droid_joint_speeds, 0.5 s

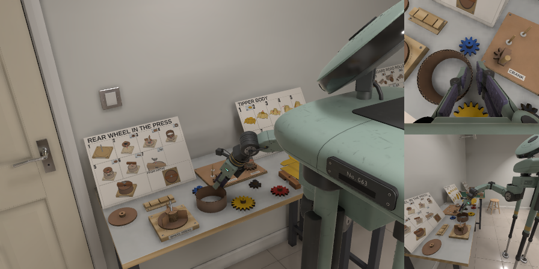R joints 63 98 -89 127 -104 56 38, 728 80 63, 49 31 -82, 54 -84 0, 20. Torso joints 618. Base. Camera -300 536 743, 86 -34 -38, -40 -91 -8

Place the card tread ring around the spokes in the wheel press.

[0.00, -0.02, -0.03, 0.00, -0.03, -0.01, 0.01, 0.83, 0.000, 0.000, 0.000, 0.000]
